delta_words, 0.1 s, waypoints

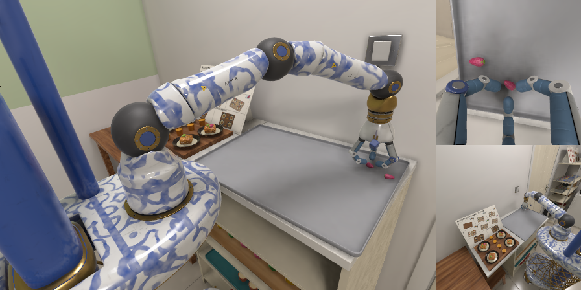R 438 441 628, 5 100 1, -44 1 90, 28, tips 0 -22 132, 19 11 132, -19 11 133. Base. Camera 460, -5 46 89, 99 11 0

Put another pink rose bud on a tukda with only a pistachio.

R up 1 tipaway 1 cw 12 close 1t500501500i499499500m501499500 B500500500
